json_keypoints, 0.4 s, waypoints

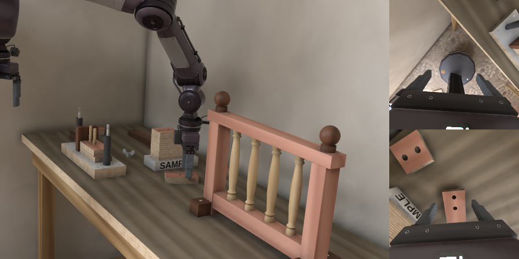R 488 -426 38, 0 0 -100, -78 -63 0, 85. L 272 144 179, 0 -1 -100, 24 -97 0, 110. Base. Camera -808 -1242 540, 83 51 -24, 54 -84 7
{"right": {"points": [488.7, -425.7, 158.2, 528.9, -392.4, 38.1, 447.5, -458.6, 38.3]}, "left": {"points": [271.6, 144.5, 299.2, 287.0, 80.7, 179.5, 256.1, 207.0, 178.8]}, "base": [0.0, 0.0, 0.000]}

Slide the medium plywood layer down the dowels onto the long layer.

{"right": {"points": [487.8, -425.9, 139.1, 513.2, -404.5, 19.3, 462.9, -445.7, 19.0]}, "left": {"points": [271.3, 144.4, 299.2, 286.9, 80.7, 179.5, 255.9, 206.9, 178.9]}, "base": [0.1, 0.1, 0.000]}
